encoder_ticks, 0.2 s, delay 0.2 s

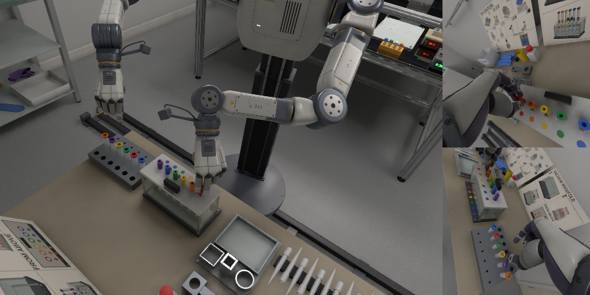R joints 42 74 -51 108 78 -50 -1, 520 -340 992, 0 0 -100, 86 51 0, 13, tips 15 27 124, 15 67 125, 7 44 74, -10 40 66, -21 39 60. L joints 59 1 -66 72 14 -99 86, 633 -21 963, 3 0 -100, -86 -51 -3, 5, tips 16 -38 124, 24 -57 125, 6 -57 125, -10 -43 56, -22 -42 51. Torso joints 781. Camera 1085 157 1593, -68 -20 -71, -37 92 9
2531,2895,1468,3277,2930,1484,2034,13,15,27,124,15,67,125,7,44,74,-10,40,66,-21,39,60,2717,2054,1297,2872,2203,926,3030,5,16,-38,124,24,-57,125,6,-57,125,-10,-43,56,-22,-42,51,781

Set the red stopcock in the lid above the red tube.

2530,2895,1468,3277,2930,1485,2034,13,15,27,124,15,67,125,6,44,73,-10,40,65,-21,39,60,2709,2053,1294,2864,2197,938,3033,0,17,-49,120,22,-50,123,6,-52,123,-11,-43,56,-21,-42,51,781
